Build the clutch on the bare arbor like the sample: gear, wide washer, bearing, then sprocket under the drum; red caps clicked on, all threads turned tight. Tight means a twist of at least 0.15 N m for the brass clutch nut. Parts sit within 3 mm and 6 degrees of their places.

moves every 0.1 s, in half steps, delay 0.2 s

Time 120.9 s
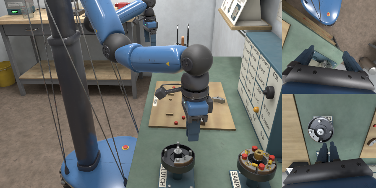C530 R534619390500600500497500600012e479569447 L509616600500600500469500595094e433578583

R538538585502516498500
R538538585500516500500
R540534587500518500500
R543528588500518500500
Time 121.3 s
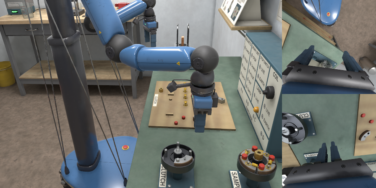C530 R543627410500600500510500599016e479573457 L509616600500600500469500595094e433578583

R543524590500516500500
R541516593502518498500
R541508593502518498500
R543504592500518500500
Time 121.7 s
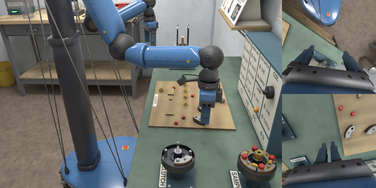C530 R552633430499600499524501597016e481575465 L509616600500600500469500595094e433578583

R543504592500518500500
R543504592502518500500
R543504592502518500500
R543502592500518500500
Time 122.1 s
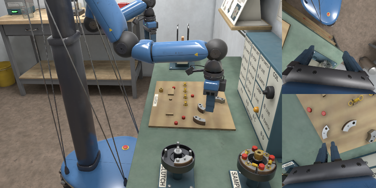C530 R561635451499600499537501593016e484574471 L509616600500600500469500595094e433578583

R541502593500518500500
R541504593502518498500
R541504591502518498500
R537506577500516500500
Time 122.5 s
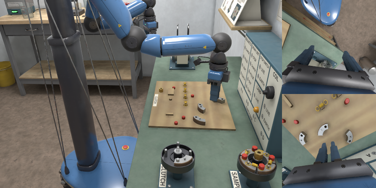C530 R571635471499600499550501587016e491571478 L509616600500600500469500595094e433578583

R528512560500512500500
R516516536
R507516515502502500500
R503510506
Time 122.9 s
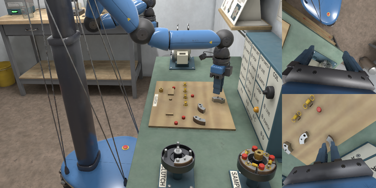C530 R578638487499600499559501581016e499566484 L509616600500600500469500595094e433578583

hold
hold
hold
hold
R498508500
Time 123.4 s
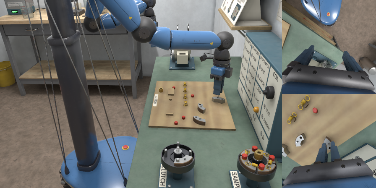C530 R579640488500600500559500580016e501565485 L509616600500600500469500595094e433578583

R498516500
R498518500
R500518500
R500516500
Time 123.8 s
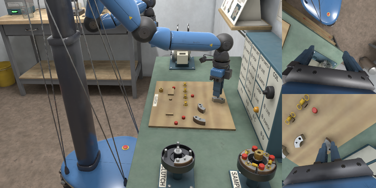C530 R579642488500600500559500580016e501565485 L509616600500600500469500595094e433578583

R500510500
R500504500
hold
R500500500500500500484
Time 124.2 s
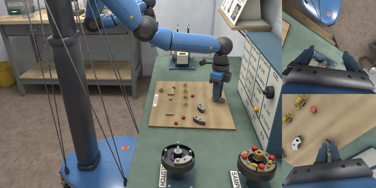C530 R579645488500600500559500581016e502564485 L509616600500600500469500595094e433578583

hold
hold
hold
hold
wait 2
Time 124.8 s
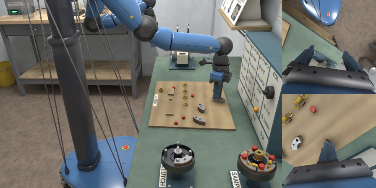C530 R579645488500600500559500581004e502564485 L509616600500600500469500595094e433578583

hold
R500486498
R500468498
R494448489500504500500
R486440476500506500500
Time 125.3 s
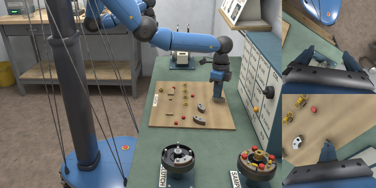C530 R579643488500600500559500581004e502565485 L509616600500600500469500595094e433578583

R473458446500512500500
R460482417500518500500
R454496406500520500500
R452498404500522500500
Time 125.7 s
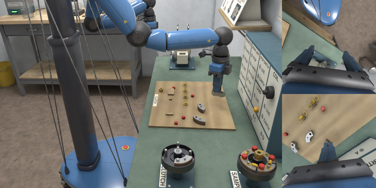C530 R574633479500600500565500576004e496569482 L509616600500600500469500595094e433578583

R452498404498522502500
R454498406498520502500
R455498408498520500500
R454494406500522500500
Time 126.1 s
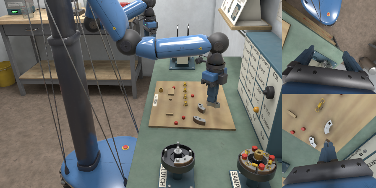C530 R564633458500600500577500564004e487574475 L509616599500600500469500595094e433578583

R454486406500522500500
R455478408498520500500
R455468412498518500500
R458458416500518500500
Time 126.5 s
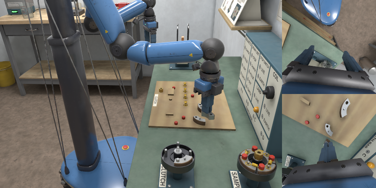C530 R554630437500600501586500551004e481575469 L509616600500600500469500595094e433578583

R460450417500520500500
R460448417498520502500
R460452415498518502500
R460460415500518500500
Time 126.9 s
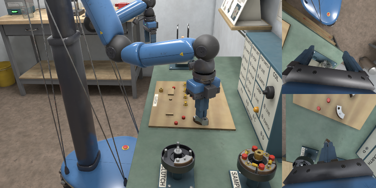C530 R544621418500600500593499538004e478575462 L509616600500600500469500595094e433578583

R458476416500518500500
R458490416500518500500
R464500427498514500500
R470504440498508500500
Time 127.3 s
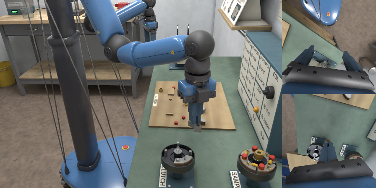C530 R535614399500600501597500524004e478572454 L509616600500600500469500595094e433578583

R479504459
R488502474
R494502489
hold
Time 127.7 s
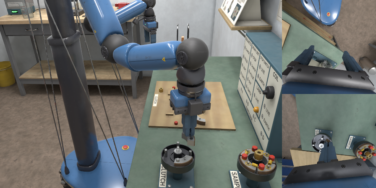C530 R529614387500600500598500519004e478570447 L509616599500600500469500595094e433578583

hold
hold
hold
R500510500
R500520500
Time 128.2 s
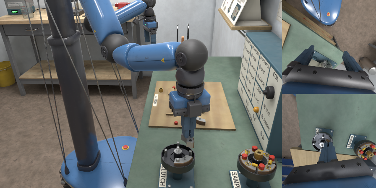C530 R529615386500600500598500519004e478570446 L509616600500600500469500595094e433578583

R500522500
R500518500
R500516500
R500516500
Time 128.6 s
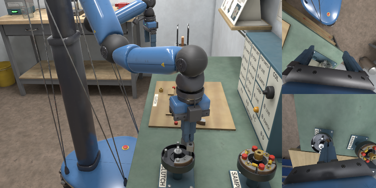C530 R529619386500600500598500519004e477570447 L509616600500600500469500595094e433578583

R500524500
R498528502
R498524500
R500516500
